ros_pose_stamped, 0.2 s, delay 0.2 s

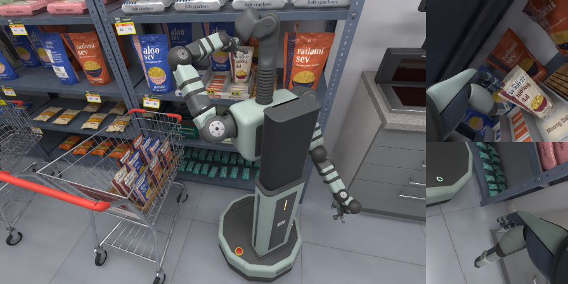R -214 -355 447, -19 -13 -97, 94 -30 -14, 81, tips 13 -10 103, 18 89 104, 3 90 105, -11 90 102. L 503 -127 1161, 40 -32 -86, -67 54 -51, 37, tips 13 -14 104, 18 -64 105, 3 -64 105, -11 -65 102. Base. Camera -583 460 1631, 70 -26 -67, -41 -91 -8
right_pose: {position: {x: -0.2140, y: -0.3548, z: 0.4470}, orientation: {x: -0.798, y: -0.592, z: 0.115, w: 0.006}}
right_gripper: {position: 0.0806}
right_thumb: {thumb_x: 0.0125, thumb_y: -0.0104, thumb_z: 0.1033}
right_index: {index_x: 0.0177, index_y: 0.0890, index_z: 0.1043}
right_middle: {middle_x: 0.0033, middle_y: 0.0896, middle_z: 0.1053}
right_ring: {ring_x: -0.0105, ring_y: 0.0899, ring_z: 0.1022}
left_pose: {position: {x: 0.5028, y: -0.1275, z: 1.1615}, orientation: {x: -0.415, y: 0.870, z: -0.240, w: 0.115}}
left_gripper: {position: 0.0374}
left_thumb: {thumb_x: 0.0128, thumb_y: -0.0142, thumb_z: 0.1043}
left_index: {index_x: 0.0178, index_y: -0.0641, index_z: 0.1050}
left_middle: {middle_x: 0.0028, middle_y: -0.0642, middle_z: 0.1050}
left_ring: {ring_x: -0.0110, ring_y: -0.0646, ring_z: 0.1024}
base: {forward: 0.0000, left: 0.0000, turn_left: 0.000}

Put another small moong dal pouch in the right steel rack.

right_pose: {position: {x: -0.2137, y: -0.3553, z: 0.4469}, orientation: {x: -0.798, y: -0.592, z: 0.115, w: 0.006}}
left_pose: {position: {x: 0.4953, y: -0.1210, z: 1.1631}, orientation: {x: -0.416, y: 0.870, z: -0.240, w: 0.115}}
left_gripper: {position: 0.0372}
left_thumb: {thumb_x: 0.0130, thumb_y: -0.0144, thumb_z: 0.1043}
left_index: {index_x: 0.0178, index_y: -0.0642, index_z: 0.1050}
left_middle: {middle_x: 0.0029, middle_y: -0.0642, middle_z: 0.1049}
left_ring: {ring_x: -0.0110, ring_y: -0.0643, ring_z: 0.1023}
base: {forward: 0.0003, left: 0.0000, turn_left: 0.000}
